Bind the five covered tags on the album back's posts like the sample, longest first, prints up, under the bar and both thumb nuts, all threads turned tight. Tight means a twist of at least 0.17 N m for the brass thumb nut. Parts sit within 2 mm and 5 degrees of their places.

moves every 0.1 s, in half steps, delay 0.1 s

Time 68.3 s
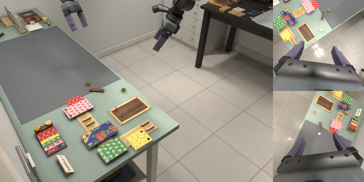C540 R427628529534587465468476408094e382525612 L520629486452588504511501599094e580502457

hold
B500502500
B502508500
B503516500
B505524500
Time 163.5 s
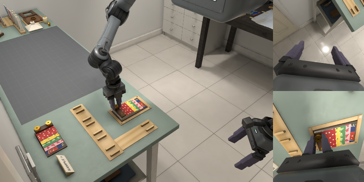C540 R472697456500600500588500548024e477610529 L579666366452588504511501599094e639539336

R500500498500602500500
R500500500500604500500
R500500500500604500500
R500500500500602500500
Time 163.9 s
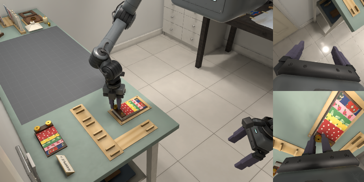C540 R472697456500600500596500472024e485615529 L579666366452588504511501599094e639539336

R500500500500602500500
R500500500500604500500
R502500500500596500510
R502500500500560500500
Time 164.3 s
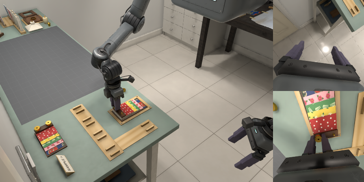C540 R472697456500600500548500412024e496620528 L579666366452588504511501599094e639539336

hold
hold
hold
hold
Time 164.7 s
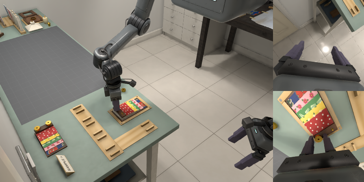C540 R472697456500600500523500403034e501622527 L579666366452588504511501599094e639539336

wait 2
R500500500500456500500
R500500500500412500500
R496500499500398500500
R500500500500398500500
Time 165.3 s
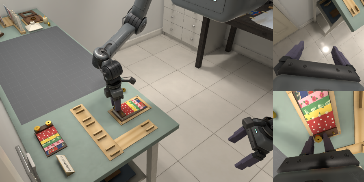C540 R472697456500600500553500415034e495620528 L579666366452588504511501599094e639539336

R502500500500398500500
R500500500500398500500
R498500500500398498500
R500500500500398498500
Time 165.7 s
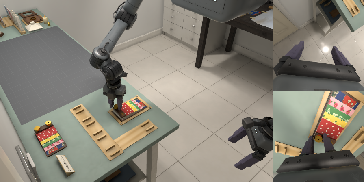C540 R472697456500600500597500477034e484614530 L579666366452588504511501599094e639539336

R500500500500396500500
R500500500500396500500
R500498500500398500500
R500498500500398500500
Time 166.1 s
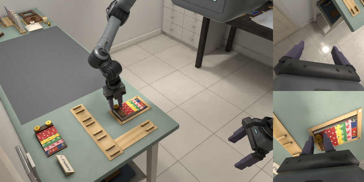C540 R472697456500600500585500553034e475609529 L579666366452588504511501599094e639539336

R500500500500398500500
R500500500500398500500
R500500498500396500500
R500500500500396500500
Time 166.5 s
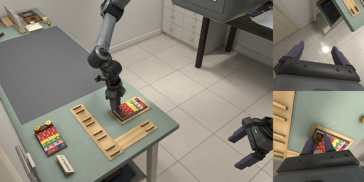C540 R472697456500600500523500597034e469605527 L579666366452588504511501599094e639539336

R500500500500398500500
R500500500500398498500
R500500500500396498500
R500498500500396500500
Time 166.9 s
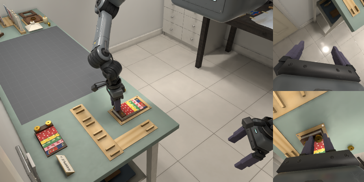C540 R472697456500600500448500585034e463600525 L579666366452588504511501599094e639539336

R500498500500396500500
R500500500500398500500
R500500500500398500500
R500500500500398498500
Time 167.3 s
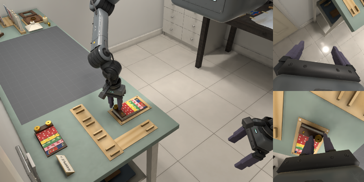C540 R472697456500600500403499523034e458596522 L579666366452588504511501599094e639539336

R500500500500396498500
R500500500500396500500
R502500500500396500500
R502500500500404498500
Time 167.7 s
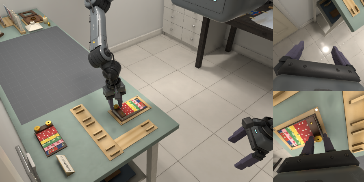C540 R472697456500600500410500456034e454591519 L579666366452588504511501599094e639539336

R500500498500442500500
R500500500500480500500
R500500500
R498500500500500500480
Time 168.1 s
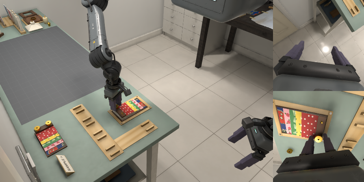C540 R472697456500600500448500415034e452589517 L579666366452588504511501599094e639539336

hold
hold
hold
hold
hold
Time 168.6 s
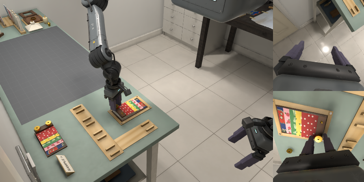C540 R472697456500600500448500415034e452589517 L579666366452588504511501599094e639539336

hold
hold
R500500500500508500500
R500500500500544500500
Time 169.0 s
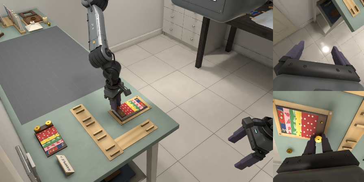C540 R472697456500600500447500415024e452589517 L579666366452588504511501599094e639539336

R500500500500582500500
R500500500500600500500
R500500500500604500500
R500500500500604500500
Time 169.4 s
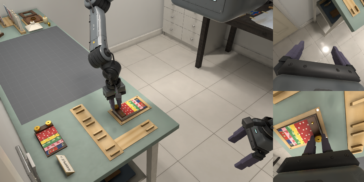C540 R472697456500600500408500461024e455592519 L579666366452588504511501599094e639539336

R500500500500602500500
R500500500500602502500
R502500500500604502500
R502500500500604500500
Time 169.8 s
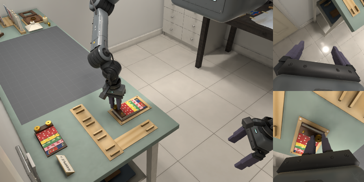C540 R472697456500600500404500528024e459596523 L579666366452588504511501599094e639539336

R500500500500602500500
R500500500500602500500
R500500500500604500500
R500500500500604500500
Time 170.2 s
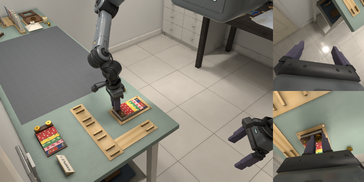C540 R472697456500600500452500588024e463600525 L579666366452588504511501599094e639539336

R500500500500604500500
R500500500500604500500
R500500500500604500500
R500500500500602500500
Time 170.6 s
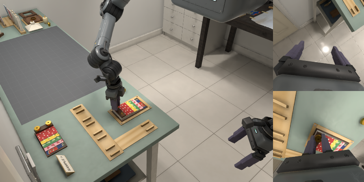C540 R472697456500600500528500596023e469605528 L579666366452588504511501599094e639539336

R500500500500602500500
R500500500500604500500
R500500500500598500500
R500500500500562500500
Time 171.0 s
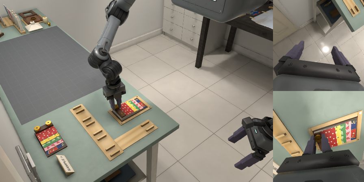C540 R472697456500600500587500549023e475609529 L579666366452588504511501599094e639539336

hold
R500500500500506500500
hold
hold
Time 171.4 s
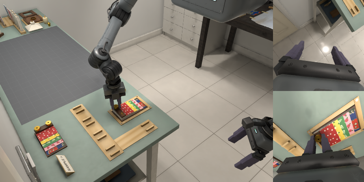C540 R472697456500600500597500524023e478611529 L579666366452588504511501599094e639539336

R502500500500544500500
R502500500500588500500e540524499
R502500500500604500500
R502500500500598500500
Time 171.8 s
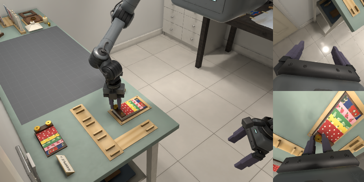C540 R472697456500600500598500482025e482613530 L579666366452588504511501599094e639539336

R502500502500562500500
hold
hold
hold
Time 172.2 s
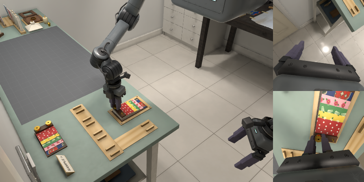C540 R472697456500600499585500448023e488616530 L579666366452588504511501599094e639539336

hold
R502500500500502498513
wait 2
R502500498500500500500
hold
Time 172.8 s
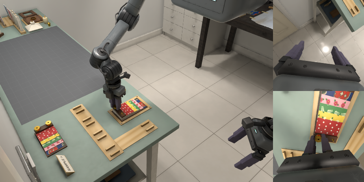C540 R472697456500600500585500448023e488616529 L579666366452588504511501599094e639539336

R498500500
hold
hold
hold
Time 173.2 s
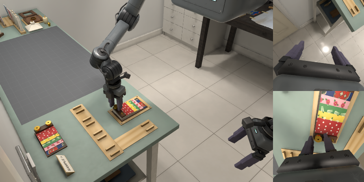C540 R472697456500600500585500448036e488616529 L579666366452588504511501599094e639539336

R500484500
R500466502500494500508e482492500
R502460514500472500500e452470514
R504464533502446500500e431450533
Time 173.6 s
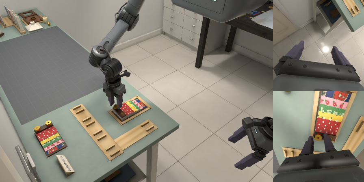C540 R472694456500600499586500449036e487616529 L579666366452588504511501599094e639539336

R506474547502424500500e422434542
R509486552500414500500e433432547
R509490554500410498500e459444547
R511492554500410498500e480456546
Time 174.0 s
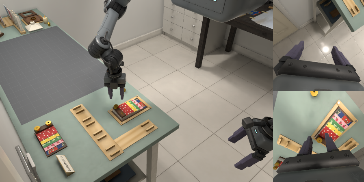C540 R473688465499600500600501499044e471603538 L579666366452588504511501599094e639539336

R511496552500410498500
R509498552500408500500
R509500552500408500500
R509504554500410500500e502464543
